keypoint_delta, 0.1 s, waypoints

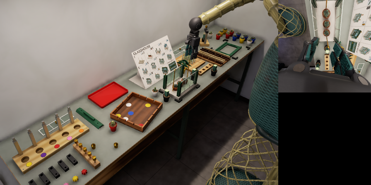R 370 858 1522, 0 100 -1, -46 0 89, 50. Base. Camera 1134, 0 62 79, 100 0 0

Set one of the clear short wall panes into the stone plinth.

R511487560484501495514500506 B500500500
